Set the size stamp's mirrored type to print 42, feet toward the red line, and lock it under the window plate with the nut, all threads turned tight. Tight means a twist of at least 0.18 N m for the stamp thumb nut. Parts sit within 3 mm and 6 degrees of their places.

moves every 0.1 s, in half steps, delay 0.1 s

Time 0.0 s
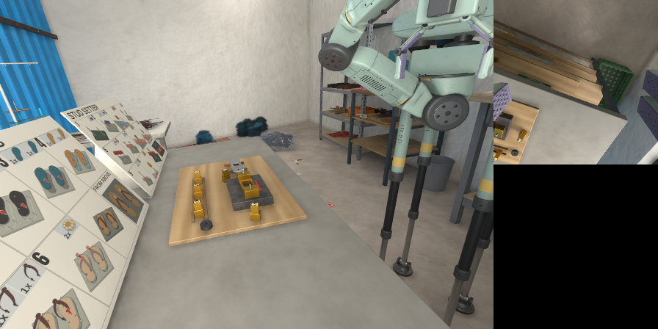C522 R587515368500600500557500418120e567497446

hold
B505500500
B517501500
B532502500
B546503500
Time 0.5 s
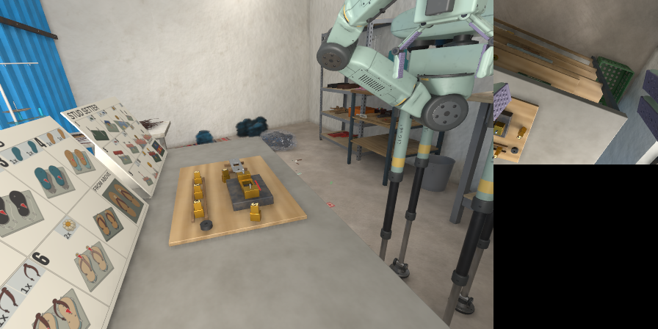C522 R582515365500600500557500418120e562497442

B555504500
B556504500
B552504500
B543503500
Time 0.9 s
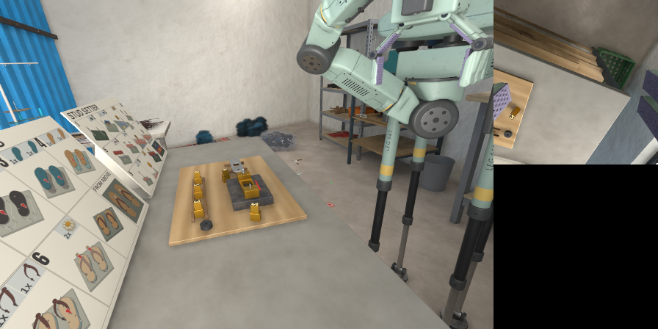C522 R566516352500600500557500418120e549497431

B528502500
B512501500
hold
hold
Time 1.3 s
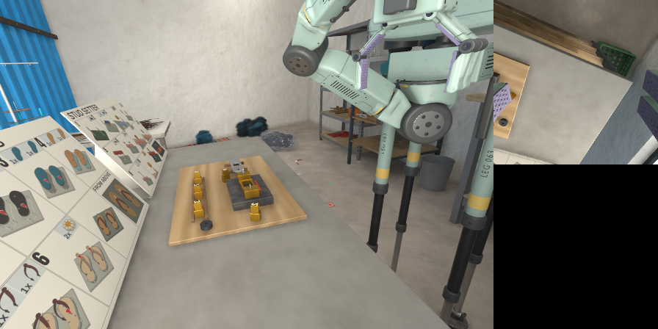C522 R558515345500600500557500418120e539497423

hold
hold
hold
hold
R484510504500516500460
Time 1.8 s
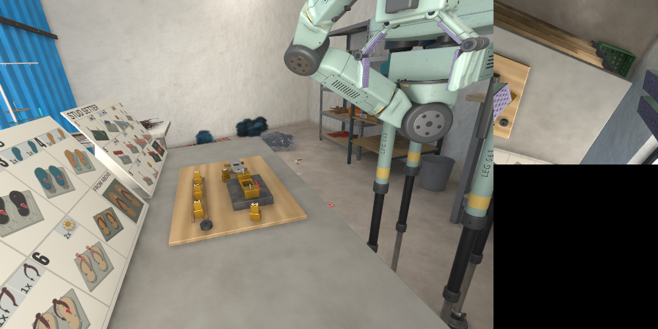C522 R558515346500600500557500418120e539497423

R467522508500534500460
R453534513500552500460
R441542516500564500460
R433548518500572500460e510498550
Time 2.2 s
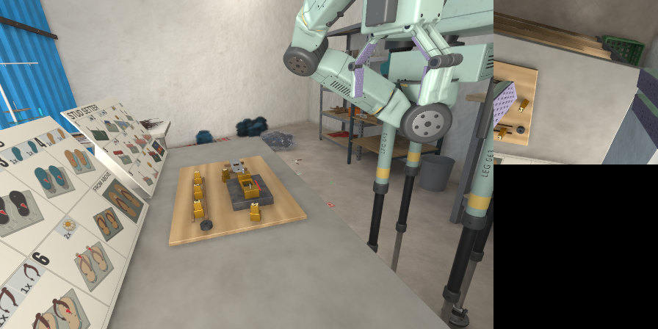C522 R551521348500600500532500405104e539497430

R427550521500578500460e509502546
R428548519499576501460e494524532
R430550518499576501460e492528527
R428550519500578500460e500512527
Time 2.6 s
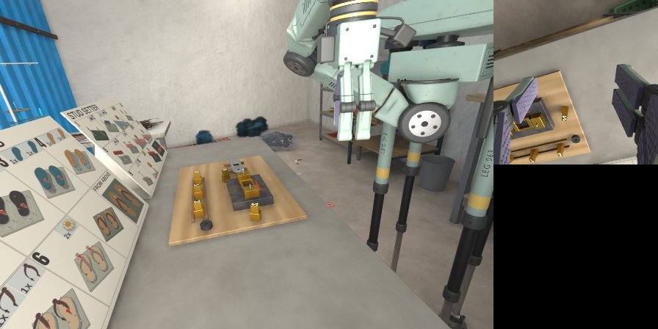C522 R536531352500600500477500403068e539501438

R427550521500578500467e496518522
R430548518499576501500e488530516
R427552518499578501500
R428550519500578500500
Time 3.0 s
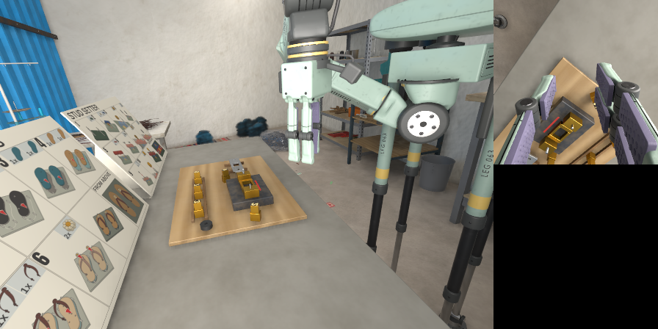C522 R520542356500600500427500431032e538505442

R430550521501578501500
R430552518501578501500e487530506
R433554515500576503500e481542506
R444554513499568501500e488528505
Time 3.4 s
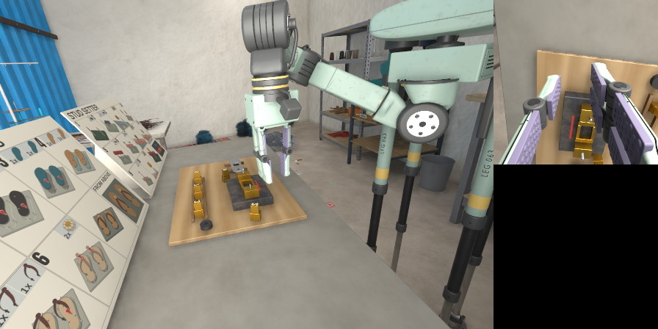C522 R505553360501600500402501482030e536510443

R458548511499556501500
R474538507500542500500
R487530504501530501500
R496516501
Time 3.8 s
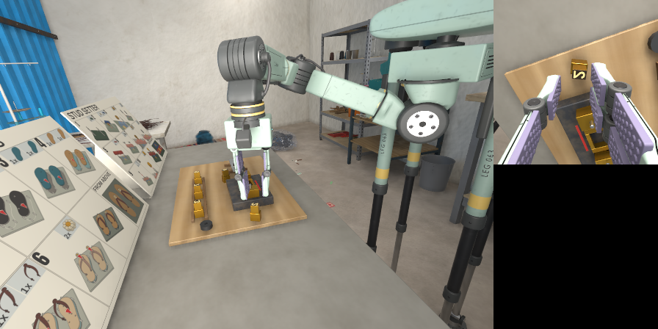C522 R498563362501600500402501519030e535512444

R500504500499504501500
hold
R500500500500500500500
R500502500
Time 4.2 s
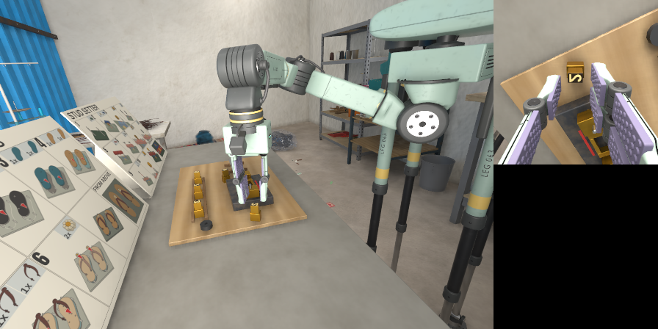C522 R497564363500600500403500523030e535512444

R500514500
R501526499500498500500
R501528499
R500520500
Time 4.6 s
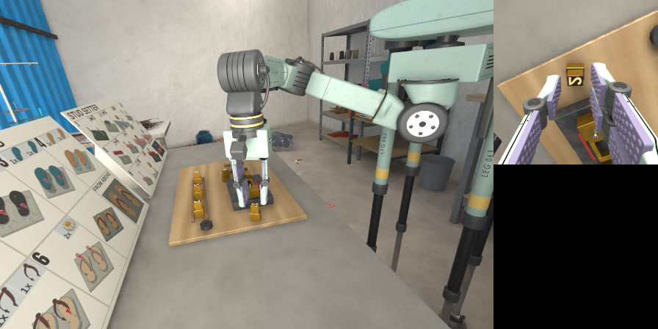C522 R498568362500600500403500523030e535514444

R500510500
hold
hold
hold
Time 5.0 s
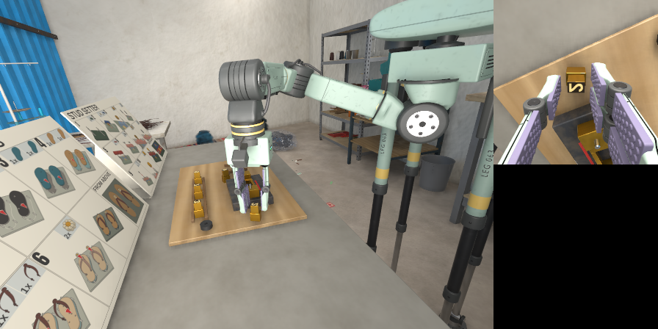C522 R498569362500600500403500523030e535515445

R500500500500500500481
hold
hold
hold
hold
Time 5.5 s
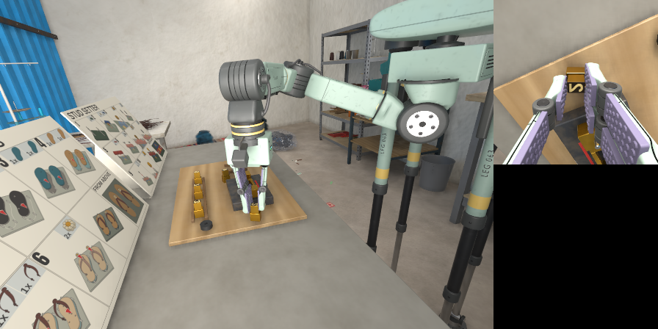C522 R498570362500600500403500523017e535515445

hold
R500488500500498500494
R500466500499496499500
R498442507500488497500
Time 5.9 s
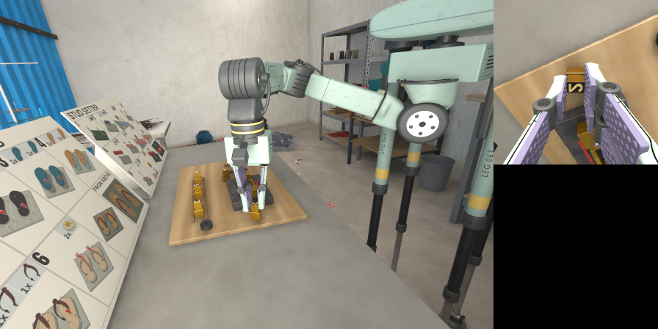C522 R498568362500600500402500522017e535515444

R496428520500478494500
R491434541500472492500
R484456569499470490500
R482478587501468489500
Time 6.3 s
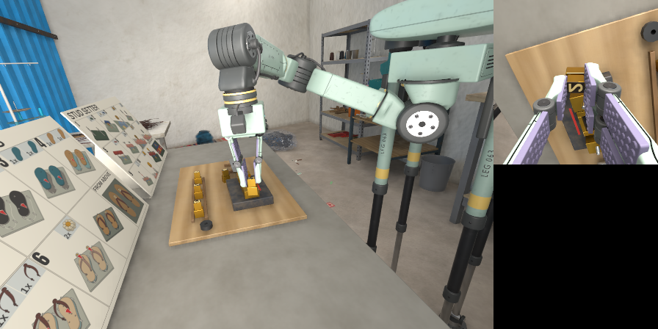C522 R496554368505600500400505505017e536511445

R482498587502470490500
R484510574502474493500
R488520557502480493500
R491522538502486496500
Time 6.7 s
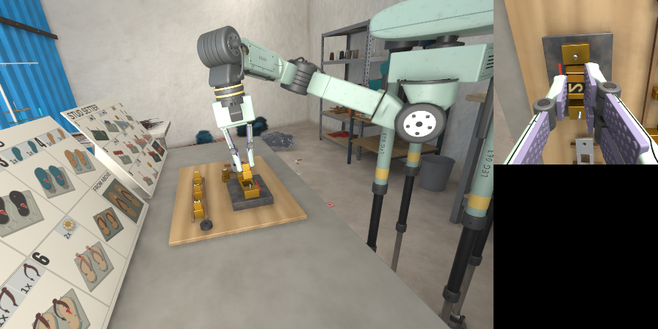C522 R493555387511599501402512484017e539515455

R495522518503492497500
R500514506501496499500
hold
R500500500
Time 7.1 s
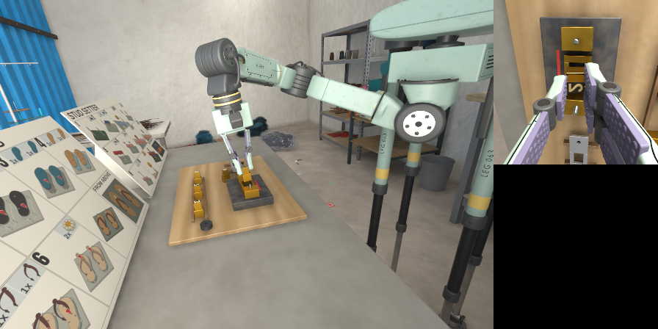C522 R492558389513599503403513480017e539517456

hold
R500500500
R500502500
R500504500
R500506500
R501508501
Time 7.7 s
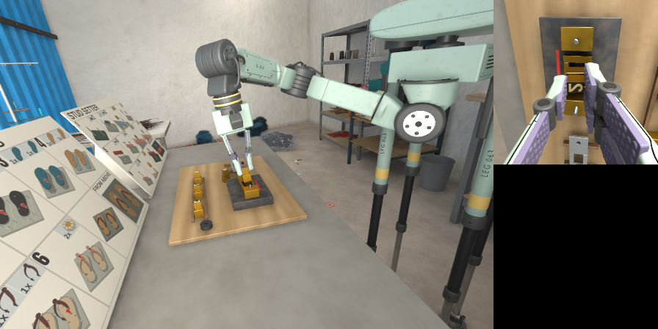C522 R492559389513599503403513480017e539518457

R501508501
R500508500
R499508499
R497508500
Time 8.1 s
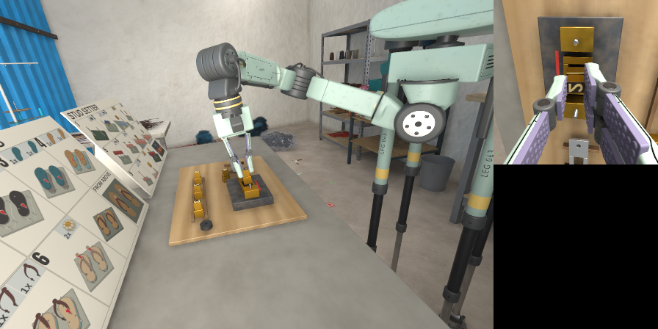C522 R492561389513599503403513480017e539519457

R497508500498500504500
R501508499498500510500
R504508499497500514500
R507508499497500514500
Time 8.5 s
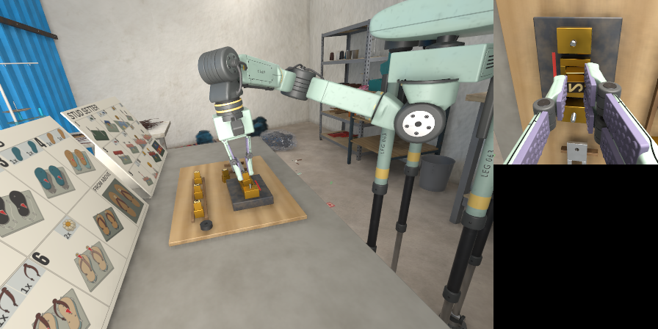C522 R492562389510599502403510480017e540519458

R506508500495500513500
R504506499497500508500
R503504500498500504500
hold
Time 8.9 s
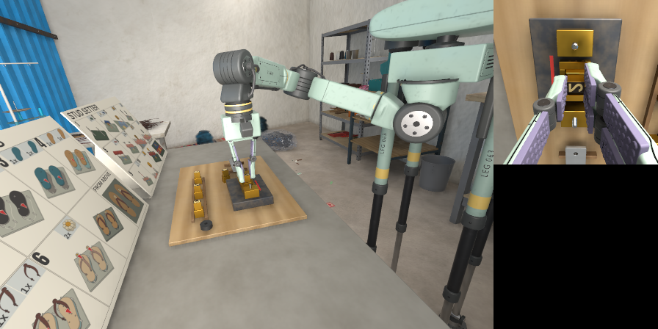C522 R493564389500600500402500480017e543519463

hold
R501502499500500500513
hold
R500502500
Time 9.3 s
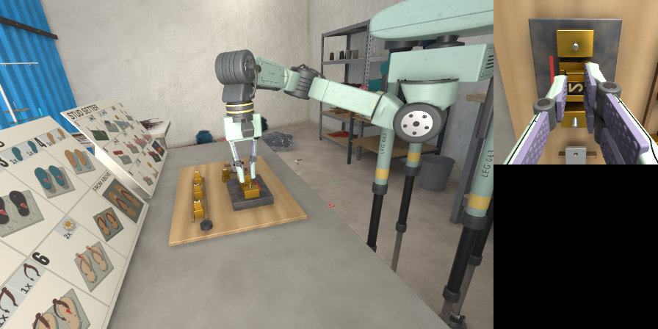C522 R494564389500600500402500480019e543519463

hold
hold
hold
R500494500500502500500
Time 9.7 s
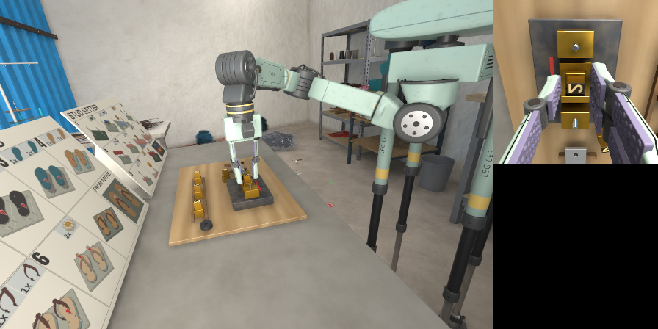C522 R494564389500600500402500480030e543520463

R500480500500506500500
R498472504500516500500
R494478508500532500500
R488488514500548500500
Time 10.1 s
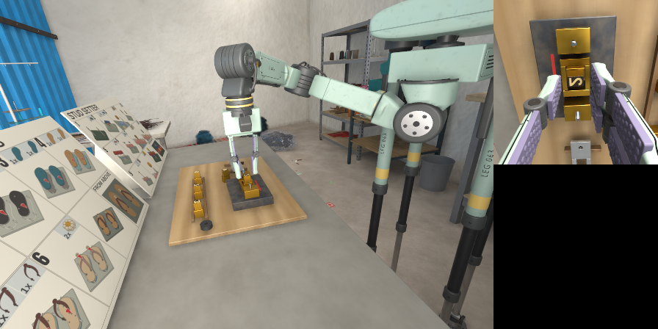C522 R493560390500600500400500492030e544517463

R486494518500562500500
R483494523500572500500
R483494526500576500500
R482496525500578500500
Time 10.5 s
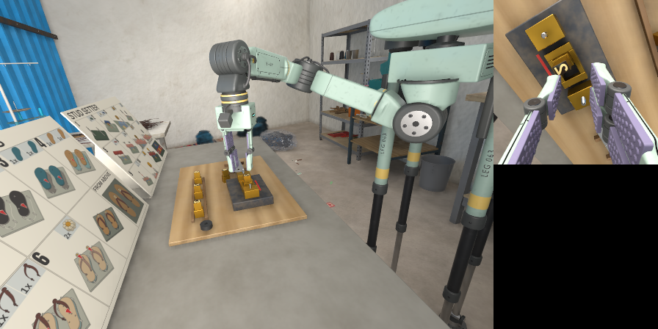C522 R490559395500600500409500541030e546513464

R482498525500578500500
R482500525500578500500
R483500526500578500500e503504506
R482500525500580500500e501508507
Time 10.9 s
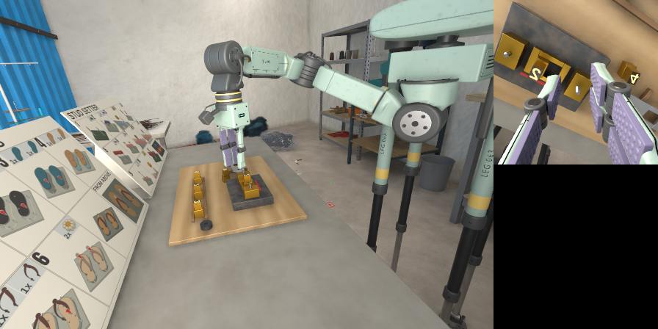C522 R486558400500600500446500584030e548511465

R482500525500576500500e504498504
R482500525501576501500
R483500526500578500500e503504506
R483504526500580500500e498514507
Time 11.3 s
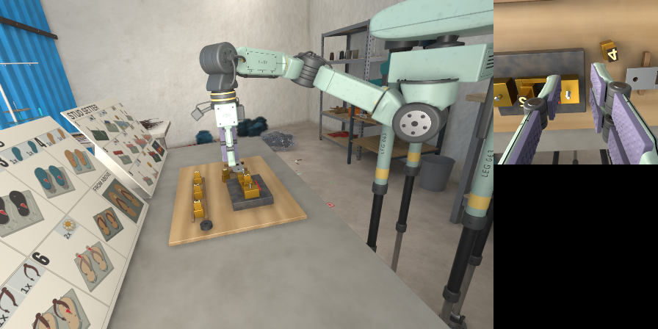C522 R483558405500600500500500600030e549510465

R480506526500578500500e500508506
R482506525501578501500
R483506523500578500500
R485510522500576500500e503498503
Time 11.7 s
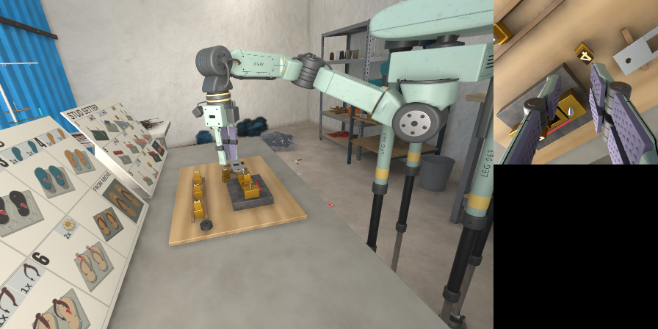C522 R479560411500600500554500584030e549510466

R486516521500574500500e495518507
R488518516500566500500e498516507
R492516510500554500500e500506503
R497512503500538500500
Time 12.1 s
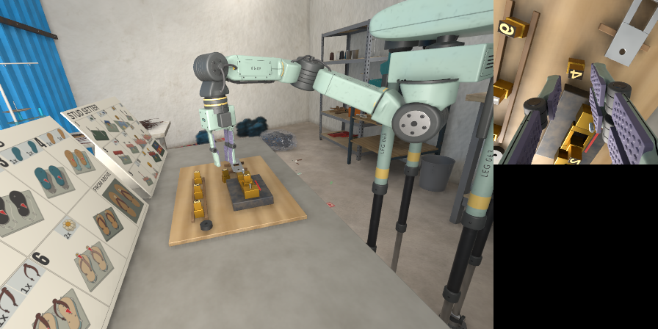C522 R476563414500600500587500549030e549512467

R500508500500518500500
hold
R500500500501500501500
hold
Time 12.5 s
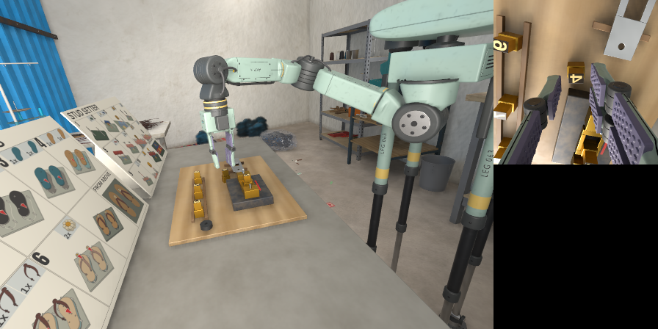C522 R476564414500600500591500542030e549512467

R500500500500500500500
R500504500
R500518500
R501528499
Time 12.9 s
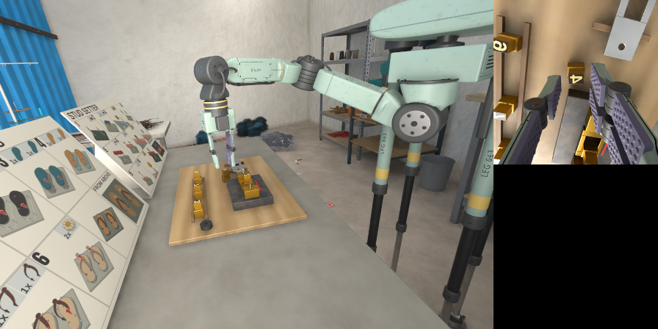C522 R476565414500600500591500542030e549513467

R501526499
R500518500
hold
hold
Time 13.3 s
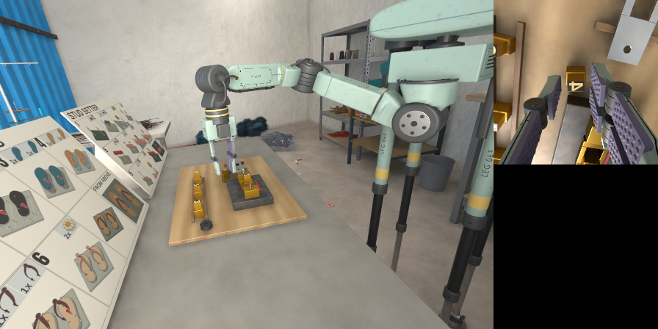C522 R476569414500600500591500542030e549515468

R500500500
hold
R500500500500500500481
hold
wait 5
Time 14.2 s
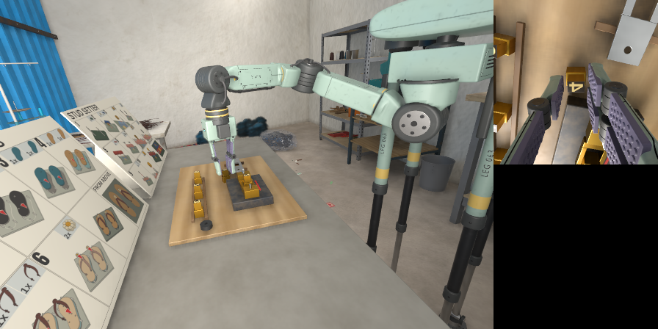C522 R476570414500600500591500542017e549515468

hold
R500494500500498500500
R500480500500494500494
R500468500500484500500
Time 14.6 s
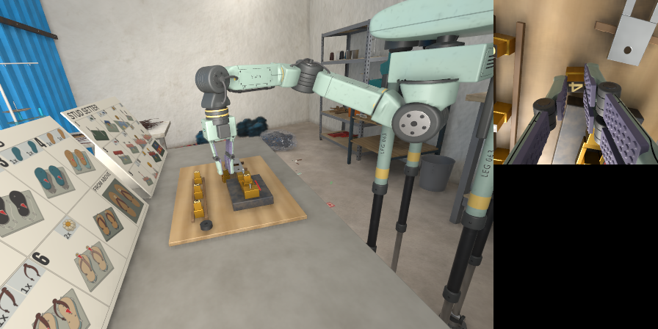C522 R476569414500600500590500543017e549514468

R500468500499466501500
R500472500499448501500
R500472500499434501500
R501468499497424503500
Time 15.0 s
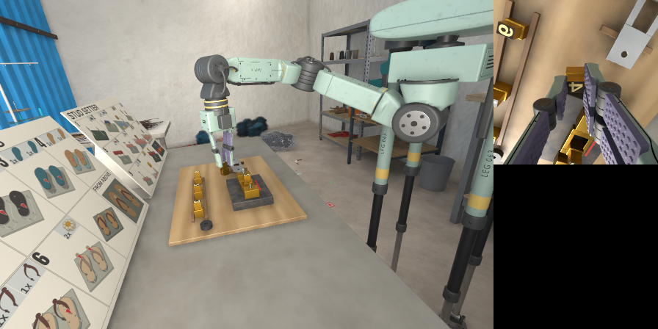C522 R476562414499600499575501567017e549514468

R503466494497418503500
R508468490497420503500
R511472485497420500500
R515478481497420500500
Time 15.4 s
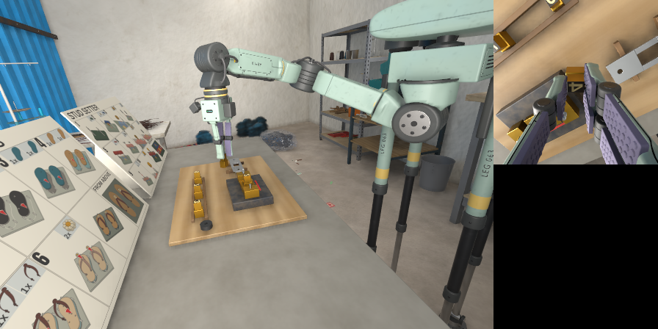C522 R478555413499600496525504597017e548515468

R517482477496420498500
R520486474496418498500
R518490473496420498500
R520494471496420498500
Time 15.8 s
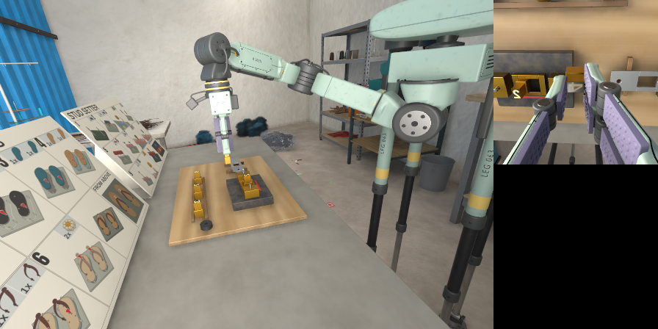C522 R481552408502600494474506596017e547516467

R521498473497420497500e491502487
R521498473497420497500e492494485
R521498473497418497500e491498484
R521500473497418497500e489496483
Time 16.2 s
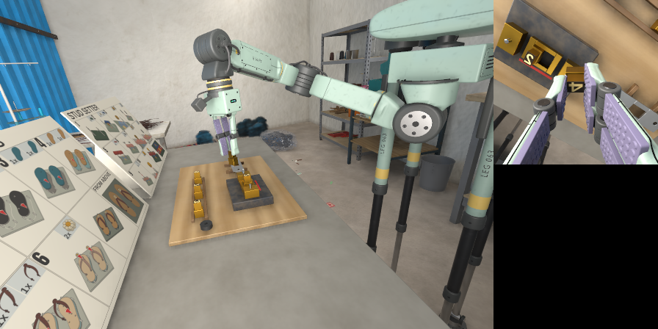C522 R485551402508600495420509560017e544517463

R521504473497420497500e491490481
R520502474499424496500e491492481
R518504475500428497500e487502480
R512510481500440497500e494492484
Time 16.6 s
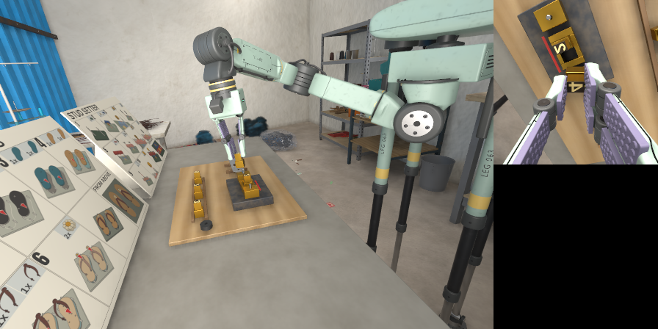C522 R489552397512599498402512513017e542516460

R509518486500460497500e502488493
R506520492499476499500e501494499
R503524497500490500500
R500520500
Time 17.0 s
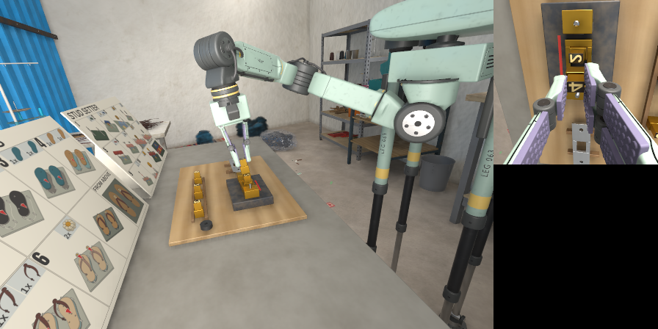C522 R491555393513599503403513481017e541515458

hold
hold
hold
hold
